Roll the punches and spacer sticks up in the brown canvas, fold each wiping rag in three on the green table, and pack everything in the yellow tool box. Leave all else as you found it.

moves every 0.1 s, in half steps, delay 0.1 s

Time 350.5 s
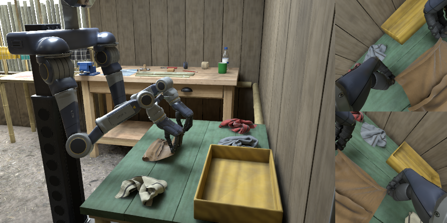C518 R500630527495600504599506487000t515543624i521554626m504544624r488547622l472549609e412614505 L513630575494600499410495543000t512460624i517449626m504451625r488453622l472451609e437618622

hold
hold
hold
hold
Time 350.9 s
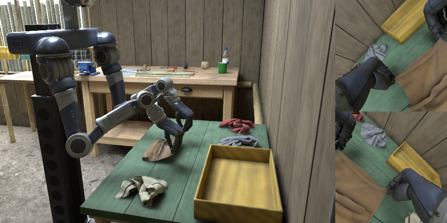C518 R500630527495600504599506487000t515543624i521554626m504544624r488547622l472549609e412614505 L513630575494600499410495543000t512460624i517449626m504451625r488453622l472451609e437618622

hold
hold
hold
hold
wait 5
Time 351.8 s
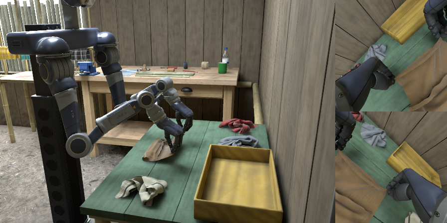C518 R500630527495600504599506487000t515543624i521554626m504544624r488547622l472549609e412614505 L513630575494600499410495543000t512460624i517449626m504451625r488453622l472451609e437618622

hold
hold
hold
hold
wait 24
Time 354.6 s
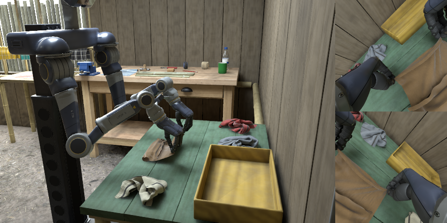C518 R500630527495600504599506487000t515543624i521554626m504544624r488547622l472549609e412614505 L513630575494600499410495543000t512460624i517449626m504451625r488453622l472451609e437618622

hold
hold
hold
hold
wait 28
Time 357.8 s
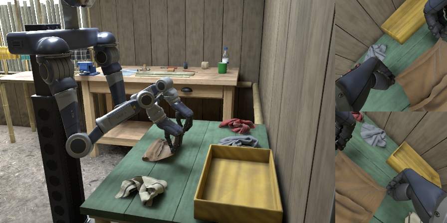C518 R500630527495600504599506487000t515543624i521554626m504544624r488547622l472549609e412614505 L513630575494600499410495543000t512460624i517449626m504451625r488453622l472451609e437618622

hold
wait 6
R497498500 L498498501
R496494501 L496494501
R491488502 L491488502
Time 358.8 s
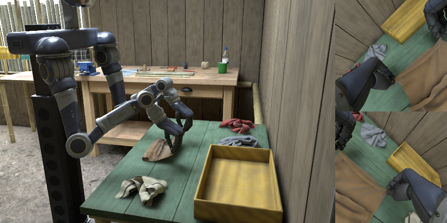C518 R500630527495600504599506487000t515543624i521554626m504544624r488547622l472549609e412614505 L513630576494600499410495543000t512460624i517449626m504451625r488453622l472451609e437618622

R490482504 L490482504
R486476505 L486478505
R484472506 L484474506
R481472506 L481472506
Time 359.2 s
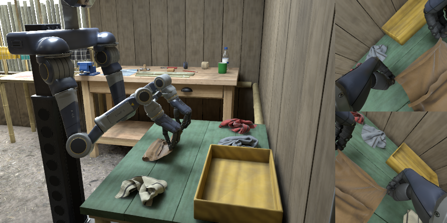C518 R497625528495600505599505487000t515543624i521554626m504544624r488547622l472549609e412614505 L511625576494600499410495543000t512460624i517449626m504451625r488453622l472451609e438618622

R481472506 L481470506
R478474506 L480474507
R477474507e503496492 L478476508
R477476507 L475476508
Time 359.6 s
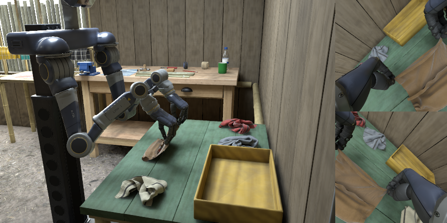C518 R493619530495600505599505487000t515543624i521554626m504544624r488547622l472549609e413613504 L507619578494600499410495543000t512460624i517449626m504451625r488453622l472451609e438618622

R477476507 L475478508
R478480506 L478482508
R483484504 L482484507
R487490503 L488488505
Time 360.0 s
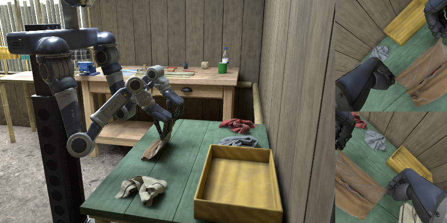C518 R489616531495600504599505487000t515543624i521554626m504544624r488547622l472549609e413613504 L502616579494600499410495543000t512460624i517449626m504451625r488453622l472451609e438618622

hold
R497498500 L497498500
hold
R498498501
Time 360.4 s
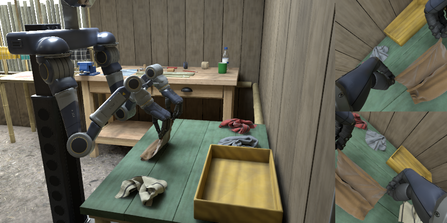C518 R488615531495600504599505487000t515543624i521554626m504544624r488547622l472549609e413613504 L501615579494600499410495543000t512460624i517449626m504451625r488453622l472451609e438618622

R498498501
hold
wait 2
R497498500
hold
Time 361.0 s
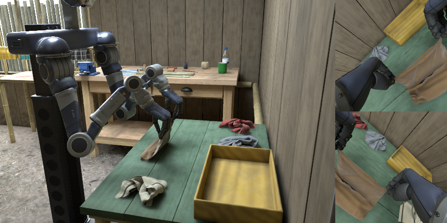C518 R488615531495600504599506487000t515543624i521554626m504544624r488547622l472549609e413613504 L502615579494600499410495543000t512460624i517449626m504451625r488453622l472451609e438618622

hold
R496498501
R494498502 L494500502
R487500503 L486500505
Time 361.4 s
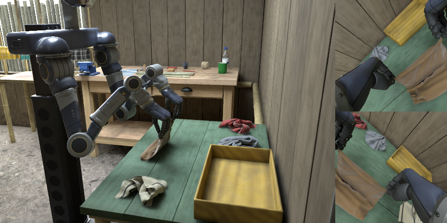C518 R488615531495600504599506487000t515543624i521554626m504544624r488547622l472549609e413613504 L502615579494600499410495543000t512460624i517449626m504451625r488453622l472451609e438618622

R478500506 L478502508
R471502509 L471502509
R465504512 L467504510
R464504510 L464506510
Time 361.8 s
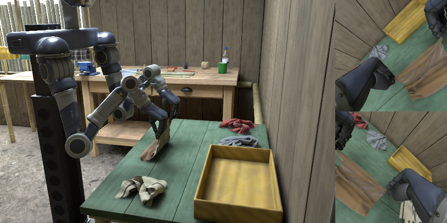C518 R484615533495600505599505487000t515543624i521554626m504544624r488547622l472549609e410615506 L498615581494600499410495543000t512460624i517449626m504451625r488453622l472451609e435619623

R464504510 L464506510
R464506510 L465506509
R464506510 L465506509
R464508510 L467508510
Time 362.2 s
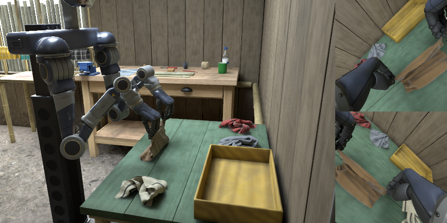C518 R476616535495600504599505487000t515543624i521554626m504544624r488547622l472549609e403618510 L490617583494600499410495543000t512460624i517449626m504451625r488453622l472451609e428620626

R464508510 L467510510
R465512509 L465512509
R468516509 L468516509
R468518509 L470518508
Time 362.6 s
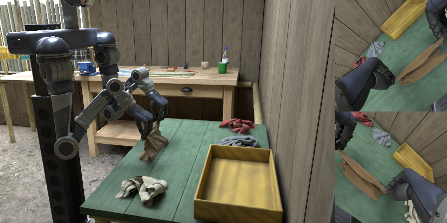C518 R469618537495600505599505487000t515543624i521554626m504544624r488547622l472549609e394620518 L483619585494600499410495543000t512460624i517449626m504451625r488453622l472451609e419621630

R468520509 L470520508
R470522508 L473522508
R474524507e436484582 L474522510
R475524508e439478577 L475524508
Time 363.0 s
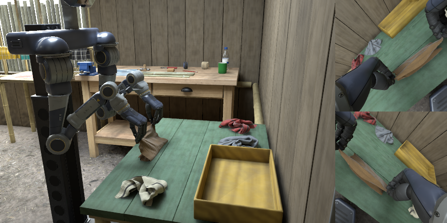C518 R463623539495600505599505487000t515543624i521554626m504544624r488547622l472549609e380620534 L477623587494600499410495543000t512460624i517449626m504451625r488453622l472451609e409620635

R477526507e442474564 L476526505
R476528505e446472550 L477528504
R477530504 L480530504
R480530504 L483532504
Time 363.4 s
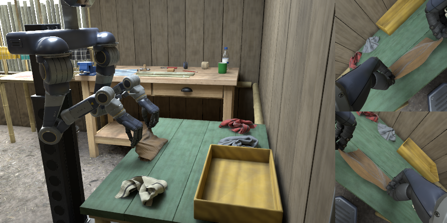C518 R458629540495600505599506487000t515543624i521554626m504544624r488547622l472549609e368614548 L472629588494600499410495543000t512460624i517449626m504451625r488453622l472451609e399617640

R484532503 L483530504
R487528503 L487526503
R490522504499500498500 L490520504
R493514501 L494512502
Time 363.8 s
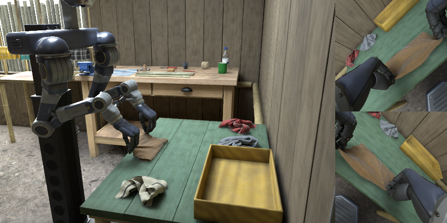C518 R454635541495600504599506487000t515543624i521554626m504544624r488547622l472549609e359609554 L469636589494600499410495543000t512460624i517449626m504451625r488453622l472451609e392614644

R496506501 L497506500
hold
hold
L498500501
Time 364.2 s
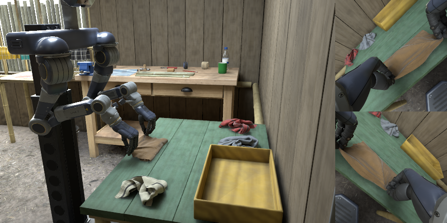C518 R453637541496600504599505487000t515543624i521554626m504544624r488547622l472549609e357607555 L468638589494600499410495543000t512460624i517449626m504451625r488453622l472451609e390613645

hold
hold
hold
hold
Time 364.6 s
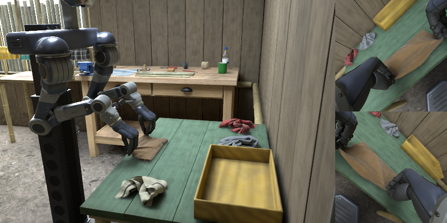C518 R453637541496600504599505487000t515543624i521554626m504544624r488547622l472549609e357607555 L468638589494600499410495543000t512460624i517449626m504451625r488453622l472451609e390613645

hold
R499502498 L499500498
R499506498 L499504498
R498510501 L500510500
R498512501 L500514500
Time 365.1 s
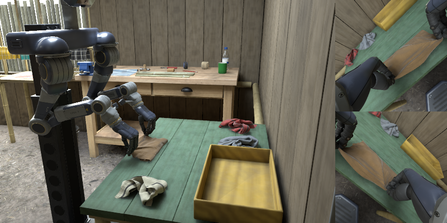C518 R453638541496600504599505487000t515543624i521554626m504544624r488547622l472549609e357607555 L468638589494600499410495543000t512460624i517449626m504451625r488453622l472451609e389613645

R500514500e496502493 L502516499
R502516499e498504491 L503516500
R503516497e499502496 L504514499
R502514499 L504512499
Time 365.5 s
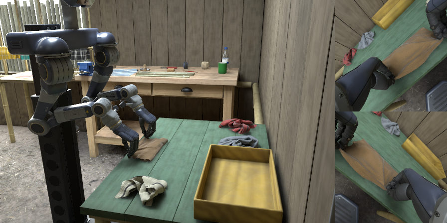C518 R454642541495600504599505487000t515543624i521554626m504544624r488547622l472549609e356607554 L469642589494600499410495543000t512460624i517449626m504451625r488453622l472451609e389613645

R502510499 L502510499
R500506500 L502506499
hold
L500500500
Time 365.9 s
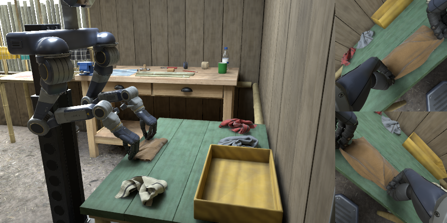C518 R454643541496600504599505487000t515543624i521554626m504544624r488547622l472549609e356607554 L469644589494600499410495543000t512460624i517449626m504451625r488453622l472451609e389613645

R500500500
hold
hold
hold
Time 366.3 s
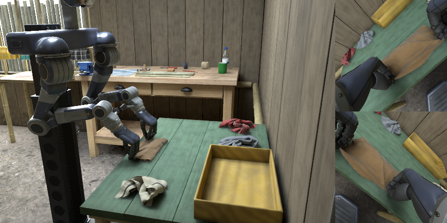C518 R454643541496600504599505487000t515543624i521554626m504544624r488547622l472549609e356607554 L470644589494600499410495543000t512460624i517449626m504451625r488453622l472451609e389613645

hold
Rt503522490
Rt502515493i499489495m500501499r500504500l500503500 Lt505482493i503511496m500502498r500496500l499497501
Rt501501498i500500498m500506499r500507500l499508500 Lt504497498i503499499m500493500r500490500l499493500
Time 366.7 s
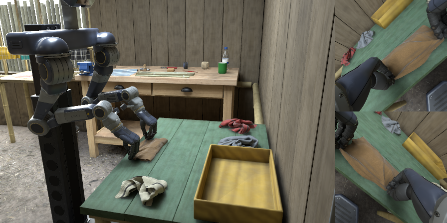C518 R454643541496600504599505487000t515543624i521554626m504544624r488547622l472549609e356607554 L470644589494600499410495543000t512460624i517449626m504451625r488453622l472451609e389613645

Rt500489500i500511500m499517501r499518502l499514501 Lt503508500i502494499m500489500r500487500l500487500
Rt500487501i500509499m499514502r500514501l500514500 Lt502510500i501486500m500486502l500489500
Rt500487501i500508499m500513502r500508499 Lt502511500i500490498m500491501r500492500
Rt500494501i500502500r500502499l501504499 Lt500506500i501490500r500495500l501494500
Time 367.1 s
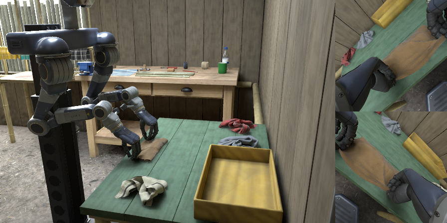C518 R454644541496600504599505487009t515535624i521561626m503558625r487562623l471562610e356607554 L470644589494600499410495543007t515465624i520445625m504441625r488441622l472440609e389613645

Rt500499500 Lt500501500i500497500
Rr500501500
hold
hold
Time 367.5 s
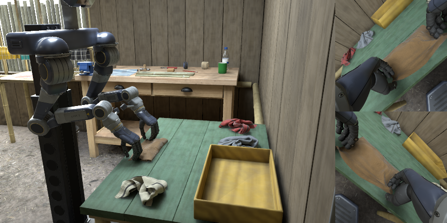C518 R454643541496600504599505487018t515530624i521564626m504563625r487564622l472566609e356607554 L470644589494600499410495543018t515470624i521436625m504437625r488436622l473434609e389613645

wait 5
Rt500493500i500507500m500507500r500507500l500507500 Lt500507500i500493500m500493500r500493500l500493500
R499496498 L500496500
R499490498 L500488500
R500482497 L501480502
R503476497 L504474499
